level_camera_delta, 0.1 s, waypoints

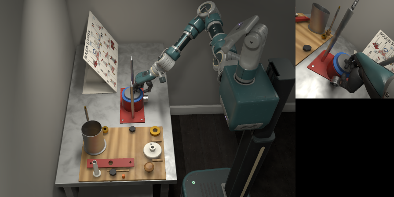R -35 1326 1224, -9 99 -6, -99 -10 -3, 8, tips 17 30 107, 18 62 108, 6 45 65, -10 42 58, -22 41 53. Base. Camera 1428, 0 75 67, 100 0 0

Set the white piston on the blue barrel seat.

R500472500500500500503t500500500i499503500m500500508r500498507l500499505 B500500500
